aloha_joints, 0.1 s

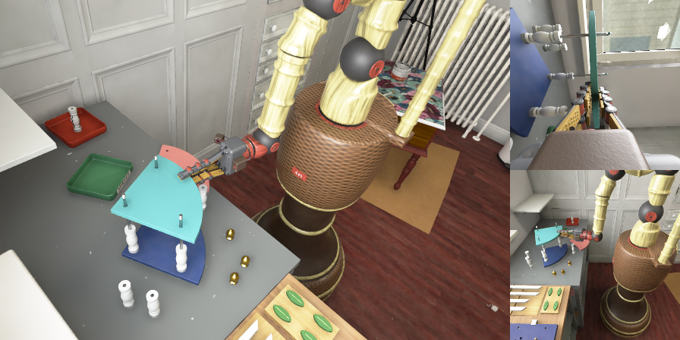R joints 15 -3 89 87 -9 -84 -89, 601 -109 969, 99 -11 0, 0 -1 100, 12. Torso joints 248. Base. Camera 997 371 1628, -59 -41 -70, -67 73 14
[0.260, -0.054, 1.556, 1.524, -0.149, -1.458, -1.548, 0.09, 0.248, 0.000, 0.000, 0.000]

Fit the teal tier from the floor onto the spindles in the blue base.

[0.260, 0.017, 1.584, 1.456, -0.148, -1.489, -1.551, 0.00, 0.248, 0.000, 0.000, 0.000]
